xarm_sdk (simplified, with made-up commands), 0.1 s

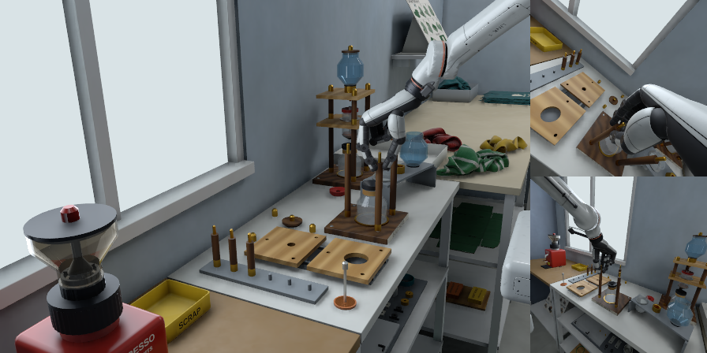R 512 -105 210, -1 0 -100, 99 11 -1, 6, tips 21 53 176, 34 81 178, 8 80 177, -14 58 83, -30 58 75. Base. Camera 121 1099 593, 50 -81 -31, -86 -51 -5
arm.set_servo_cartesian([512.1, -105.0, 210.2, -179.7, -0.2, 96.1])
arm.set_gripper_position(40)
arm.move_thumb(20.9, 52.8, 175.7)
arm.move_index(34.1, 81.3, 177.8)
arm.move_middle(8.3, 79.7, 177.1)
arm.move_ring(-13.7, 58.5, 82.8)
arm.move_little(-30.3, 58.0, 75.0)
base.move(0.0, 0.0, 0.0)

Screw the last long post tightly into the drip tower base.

arm.set_servo_cartesian([511.7, -104.4, 210.9, -180.1, 0.4, 86.7])
arm.set_gripper_position(0)
arm.move_thumb(23.1, 66.9, 170.8)
arm.move_index(32.1, 73.7, 175.1)
arm.move_middle(8.1, 74.2, 174.8)
arm.move_ring(-14.7, 59.3, 79.9)
arm.move_little(-30.2, 58.8, 72.8)
